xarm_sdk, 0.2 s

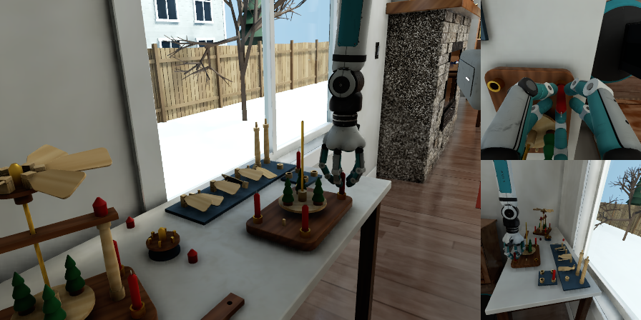R 397 -37 80, 0 0 -100, -50 87 0, 27, tips 0 -22 146, 21 -7 146, 13 17 147, -13 17 146, -20 -7 146. Base. Camera 233 820 423, 46 -83 -31, -88 -46 -5
arm.set_servo_cartesian([397.2, -37.0, 80.3, 179.9, -0.1, -150.2])
arm.set_gripper_position(146)
arm.move_thumb(0.0, -21.6, 146.4)
arm.move_index(20.7, -6.8, 146.0)
arm.move_middle(12.7, 17.4, 146.9)
arm.move_ring(-12.9, 17.4, 146.2)
arm.move_little(-20.2, -6.8, 146.5)
base.move(0.0, 0.0, 0.0)

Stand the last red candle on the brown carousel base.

arm.set_servo_cartesian([397.2, -36.6, 81.6, 179.9, -0.1, -150.3])
arm.set_gripper_position(155)
arm.move_thumb(0.0, -21.5, 146.4)
arm.move_index(21.2, -7.1, 146.0)
arm.move_middle(13.4, 18.2, 147.0)
arm.move_ring(-13.0, 18.2, 146.3)
arm.move_little(-21.0, -7.3, 146.7)
